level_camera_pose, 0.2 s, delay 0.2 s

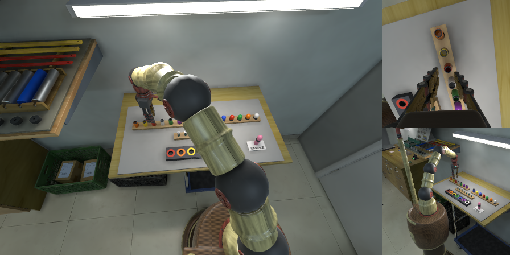R -221 747 566, 0 100 -1, 12 1 99, 38. Camera 859, 0 83 55, 100 0 0
R445687391500600499512501599038

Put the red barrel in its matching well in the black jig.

R444691392500600499492501600038
